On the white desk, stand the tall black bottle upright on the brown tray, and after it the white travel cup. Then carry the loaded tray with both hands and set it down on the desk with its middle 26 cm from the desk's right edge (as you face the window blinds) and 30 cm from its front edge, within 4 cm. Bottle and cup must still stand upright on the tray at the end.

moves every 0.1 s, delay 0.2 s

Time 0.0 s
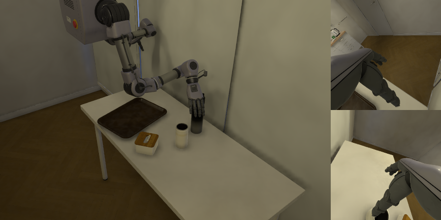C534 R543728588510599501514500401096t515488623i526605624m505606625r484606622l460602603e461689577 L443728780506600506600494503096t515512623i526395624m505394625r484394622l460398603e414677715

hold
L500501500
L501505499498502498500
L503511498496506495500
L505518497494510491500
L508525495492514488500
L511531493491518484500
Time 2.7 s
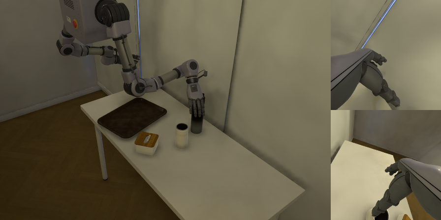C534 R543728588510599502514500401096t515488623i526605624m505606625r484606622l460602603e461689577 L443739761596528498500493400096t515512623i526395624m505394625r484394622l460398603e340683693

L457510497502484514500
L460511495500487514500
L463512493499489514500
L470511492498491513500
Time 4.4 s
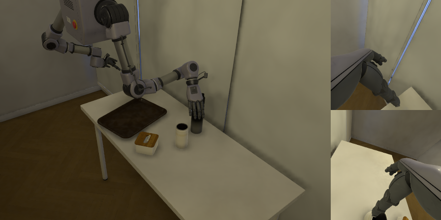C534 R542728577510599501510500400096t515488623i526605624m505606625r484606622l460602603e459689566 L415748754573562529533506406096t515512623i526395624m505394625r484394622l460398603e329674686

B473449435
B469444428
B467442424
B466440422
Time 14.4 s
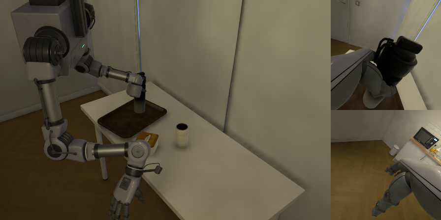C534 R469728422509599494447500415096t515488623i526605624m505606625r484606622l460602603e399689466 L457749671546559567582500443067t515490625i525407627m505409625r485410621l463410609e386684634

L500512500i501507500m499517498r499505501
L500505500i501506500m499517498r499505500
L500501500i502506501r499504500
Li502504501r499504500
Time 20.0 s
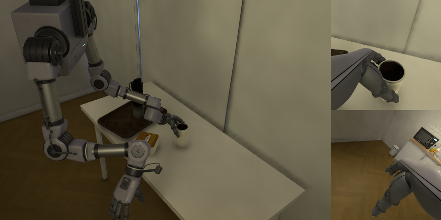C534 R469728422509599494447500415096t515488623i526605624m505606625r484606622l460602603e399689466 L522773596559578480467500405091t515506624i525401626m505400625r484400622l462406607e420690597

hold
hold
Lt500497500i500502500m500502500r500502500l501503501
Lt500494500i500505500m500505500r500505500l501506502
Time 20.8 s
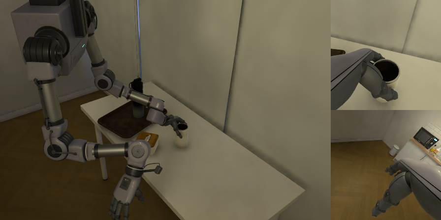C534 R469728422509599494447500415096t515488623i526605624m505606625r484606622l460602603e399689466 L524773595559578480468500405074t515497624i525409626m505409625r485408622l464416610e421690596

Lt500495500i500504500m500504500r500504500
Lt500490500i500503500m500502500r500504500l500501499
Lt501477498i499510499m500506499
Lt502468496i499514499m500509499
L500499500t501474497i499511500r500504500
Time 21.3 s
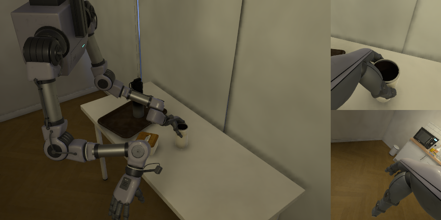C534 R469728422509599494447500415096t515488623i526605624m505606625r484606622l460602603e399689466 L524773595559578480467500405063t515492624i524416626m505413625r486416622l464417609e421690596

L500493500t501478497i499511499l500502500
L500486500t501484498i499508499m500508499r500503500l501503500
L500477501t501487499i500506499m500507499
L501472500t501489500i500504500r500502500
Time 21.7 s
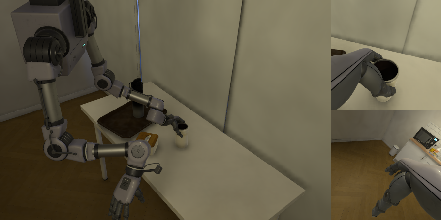C534 R469728422509599494447500415096t515488623i526605624m505606625r484606622l460602603e399689466 L524771595559578480468500405060t515490624i524417626m505413625r486416622l465419609e419691597

L500475500t501492500i500503500m500505500r500501500
L500483500t501493500i500502500r500502500
L500491500t501491500i500503500m500507500
Lt501490499i500504500m500507499
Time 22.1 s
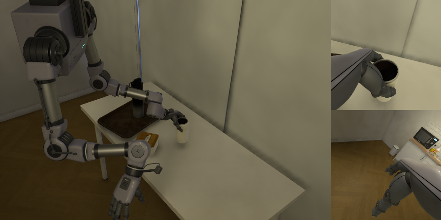C534 R469728422509599495447500415096t515488623i526605624m505606625r484606622l460602603e399689466 L524762595559579480468500405062t515492625i524417625m505413625r486416622l465421609e413692598

Lt500488499
L500499500
Lt500489500i500503500m500505499
L499499501t501492500i500502500m500504499
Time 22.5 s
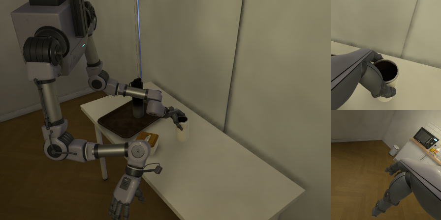C534 R469728422509599494447500415096t515488623i526605624m505606625r484606622l460602603e399689466 L524760595559578480468500405061t515492624i524417625m505414626r486416622l465421609e413692598

L493500505500498500500t501493500
L484500510500495500500m500506499
L473500516500491500500t501491500
L464500521500488500500t501490500i500503500
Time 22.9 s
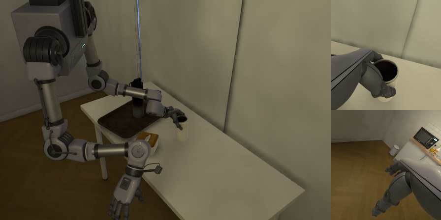C534 R469728422509599494447500415096t515488623i526605624m505606625r484606622l460602603e399689466 L522760596559578481469500405062t515492624i524417625m505414625r486416622l465421609e410692599

L458500524501486500500
L455499526501485500500
L455499527500484500500
L456499527500484500500t500489500
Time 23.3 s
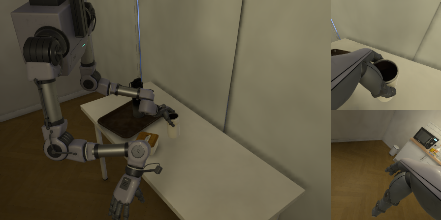C534 R469728422509599495447500415096t515488623i526605624m505606625r484606622l460602603e399689466 L506760605561578492487500401062t515492625i524417625m505414625r486416622l465421609e396692600

L455500527500484500500
L456500526500485500500t500489499m500507499
L455500526500485500500t500488499i500504500
L456499527501485500500t501487499i500505500
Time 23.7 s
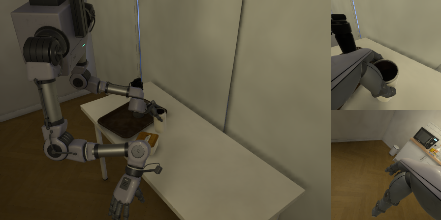C534 R469728422509599495447500415096t515488623i526605624m505606625r484606622l460602603e399689466 L487760617562578506509500400062t515492625i524417625m505414625r486416622l465421609e384690604

L456499527501485500500t501488499i500504500
L457499526500485500500t501489500i500503500m500505500
L456500526500485500500t501491500
L458502526500485500500t501492500i500502500
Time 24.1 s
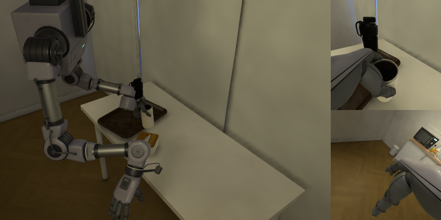C534 R469728422509599495447500415096t515488623i526605624m505606625r484606622l460602603e399689466 L468760629559578519531500405061t515491624i524417626m505414625r486416622l465421609e374687609

L464509522500487500500m500506499
L473517517500490500500t500491500i500503500
L485524508500495501500t500490500
L495526502m500506499
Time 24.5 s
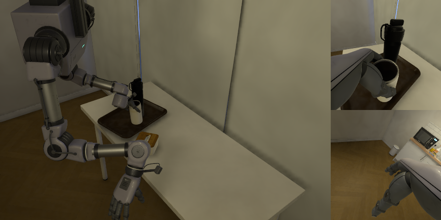C534 R469728422509599495447500415096t515488623i526605624m505606625r484606622l460602603e399689466 L452762639555578530549500413062t515492624i524417626m505414626r486416622l465421609e369684615

L501520499t501489499
L501513500t501488499i500504500m500507499
hold
Lm500506499
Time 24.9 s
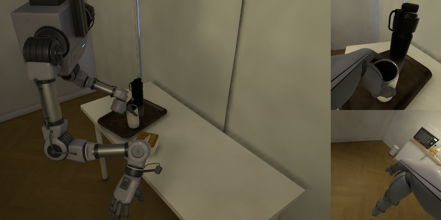C534 R469728422509599494447500415096t515488623i526605624m505606625r484606622l460602603e399689466 L449772640553578532551500414062t515492624i524417626m505414625r486416622l465421609e373686614

Lt500490500i500503500m500505500
L500501499t500492500i500502500m500504500
Lt500493500
Lt500494500i500501500
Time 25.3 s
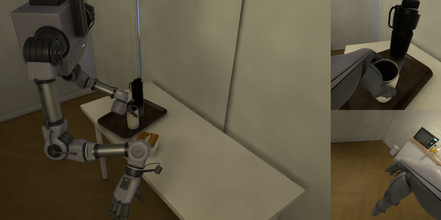C534 R469728422509599494447500415096t515488623i526605624m505606625r484606622l460602603e399689466 L449772641553578532551500414062t515492624i524417626m505414626r486416622l465421609e373686614

Lt500498500m500502500r500501500
Lt500499500i500499500m500499500r500499500
Lt500501500l500499500
Li500499500m500499500r500498500l500498500
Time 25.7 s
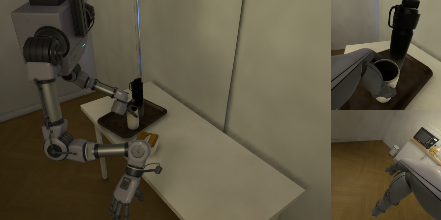C534 R469728422509599494447500415096t515488623i526605624m505606625r484606622l460602603e399689466 L449772640553579532551500414063t515493624i524417626m505414626r486416622l465421609e373686613

Lt500501500i500499500m500499500
Lt500502500i500497500m500497500r500497500l499497500
Lt500506500i501492500m500494500r499493500l499493500
Lt500508500i501489500m500491500r499490500l498491500
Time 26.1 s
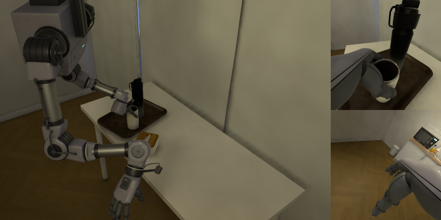C534 R469728422509599494447500415096t515488623i526605624m505606625r484606622l460602603e399689466 L449773640553579532551500414066t515494624i524416626m505412626r486414622l465419609e373686613

Lt500510500i501488500m500490500r499489500l498489498
Lt500508500i501491500m500492500r499491500l498492497
Lm500496500l498493497
L499499500
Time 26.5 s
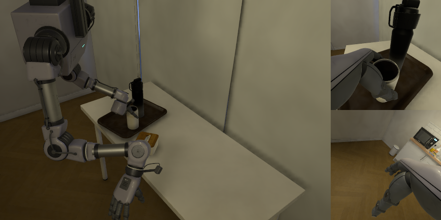C534 R469728422509599494447500415096t515488623i526605624m505606625r484606622l460602603e399689466 L449773640553579532551500414087t515504624i525402626m505402626r485403622l462408608e373686613

L492493496
L483485490
L471477483
L465471480
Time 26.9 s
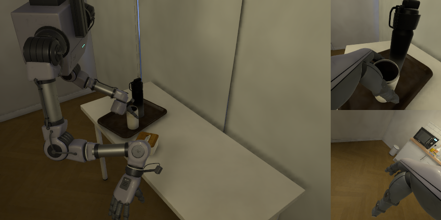C534 R469728422509599495447500415096t515488623i526605624m505606625r484606622l460602603e399689466 L447771639553578532551500414093t515507624i525399626m505399626r484399622l461402605e369685612

L469474482
L477480487
L488488493
hold
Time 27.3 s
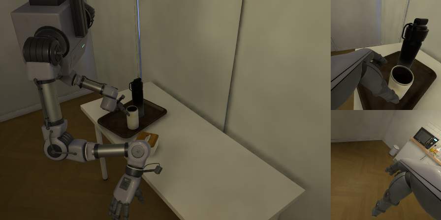C534 R469728422509599494447500415096t515488623i526605624m505606625r484606622l460602603e399689466 L435760632553579532551500414093t515507624i525400626m505399626r484399622l461402605e354678606

hold
hold
hold
hold
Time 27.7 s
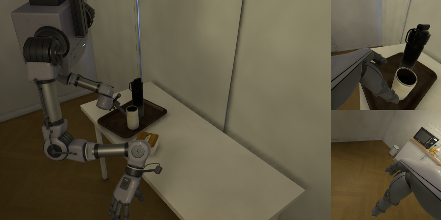C534 R469728422509599494447500415096t515488623i526605624m505606625r484606622l460602603e399689466 L433758631553579532551500414093t515507624i525400626m505399626r484399622l461402605e353677605

L500500499
hold
L500500499
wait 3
R502503502502498500500
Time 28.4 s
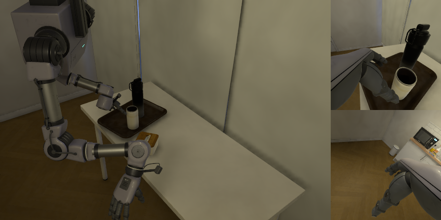C534 R469728422509599494447500415096t515488623i526605624m505606625r484606622l460602603e399689466 L433758630553578532551500414093t515507624i525400626m505399626r484399622l461402605e353677605

R505507506505495500500
R510512510508490499500
R514517515511486498500
R517521521514482497500
R521524528517478495500
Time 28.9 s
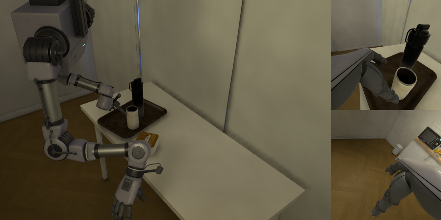C534 R472731425510599504456508410096t515488623i526605624m505606625r484606622l460602603e399689467 L433758630553578532551500414093t515507624i525400626m505399626r484399622l461402605e353677605

R525524534519475493500
R528524542521472490500
R530521548522470487500
R531516553521469482500
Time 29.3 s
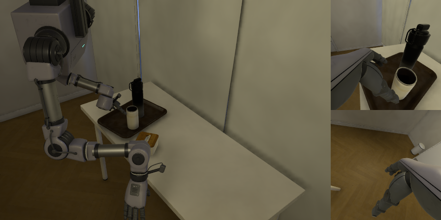C534 R481741439511594532488533406096t515488623i526605624m505606625r484606622l460602603e399690469 L433758630553578532551500414093t515507624i525400626m505399626r484399622l461402605e353677605

R533509556521470477500
R534503559520471473500
R534494559518474468500
R533485553515479465500
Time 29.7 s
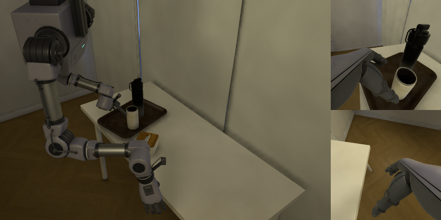C534 R497746466513573567546555431096t515488623i526605624m505606625r484606622l460602603e399690472 L433758630553579532551500414093t515507624i525400626m505399626r484399622l461402605e353677605

R533479547513485462500
R533473539511493460500
R530470527508501461500
R527469515505509463500
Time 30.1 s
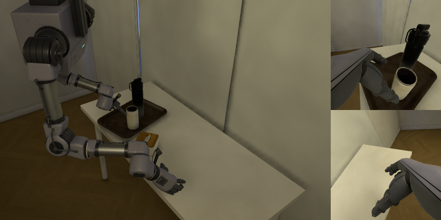C534 R509739485524552582581536453096t515488623i526605624m505606625r484606622l460602603e398691476 L433758630553578532551500414093t515507624i525400626m505399626r484399622l461402605e353677605

R524473503502516468500
R520479493500522474500
R515488484498527482500
R509498478497530491500e497501511
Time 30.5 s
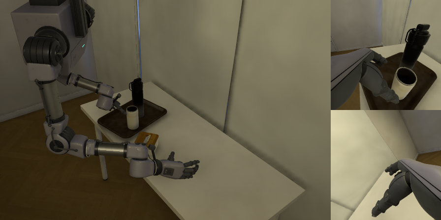C534 R521726490556528578581497442096t515488623i526605624m505606625r484606622l460602603e397692479 L433758630553578532551500414093t515507624i525400626m505399626r484399622l461402605e353677605

R502509475497531499500e497501510
R496519476497529506500
R491528480498526513500
R486534486499523518500 L500500500
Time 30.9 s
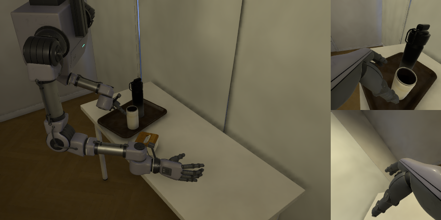C534 R525727479586523546550486414096t515488623i526605624m505606625r484606622l460602603e396692483 L433758630553578532551500414093t515507624i525400626m505399626r484399622l461402605e353677605

R481538492501519523500
R477540499502515525500
R476538505503510525500
R475535510504506524500
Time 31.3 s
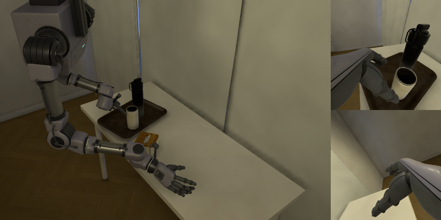C534 R519742473586548518523495403096t515488623i526605624m505606625r484606622l460602603e395692487 L433758630553578532551500414093t515507624i525400626m505399626r484399622l461402605e353677605

R475531514505503523500
R477526515505501520500
R480521515505500517500
R484515513505499513500
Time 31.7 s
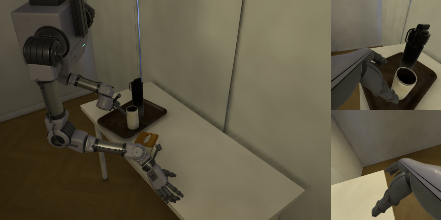C534 R508757477567573515514508401096t515488623i526605624m505606625r484606622l460602603e395692489 L433758630553579532551500414093t515507624i525400626m505399626r484399622l461402605e353677605

R488510510504499510500
R492506507502499506500
R497503503501499503500
hold
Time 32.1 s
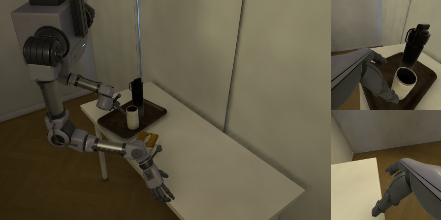C534 R501763482553583520513516402096t515488623i526605624m505606625r484606622l460602603e394692490 L433758630553579532551500414093t515507624i525400626m505399626r484399622l461402605e353677605

hold
R500499500
hold
B501502503
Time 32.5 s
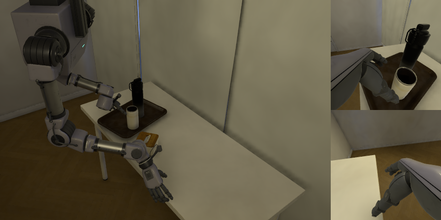C534 R500764483551583521513517402096t515488623i526605624m505606625r484606622l460602603e394692490 L433758630553578532551500414093t515507624i525400626m505399626r484399622l461402605e353677605

B501504511
B502507522
B503510532
B505514541
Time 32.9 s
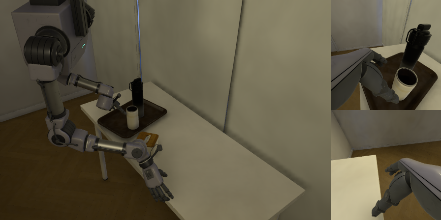C534 R502764486551583522516517403096t515488623i526605624m505606625r484606622l460602603e397692491 L431758632553578533553500415093t515507624i525400626m505399626r484399622l461402605e352677605

B505517551
B506520559
B506522566
B507524572
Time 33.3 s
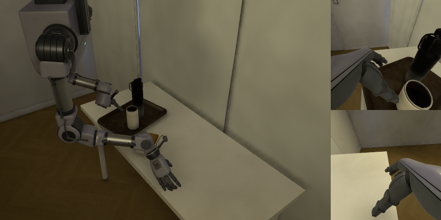C534 R511764507548583529528516405096t515488623i526605624m505606625r484606622l460602603e407692500 L422758643548578539563500423093t515507624i525400626m505399626r484399622l461402605e346677606

B507526577
B507527580
B507528582
B507528584
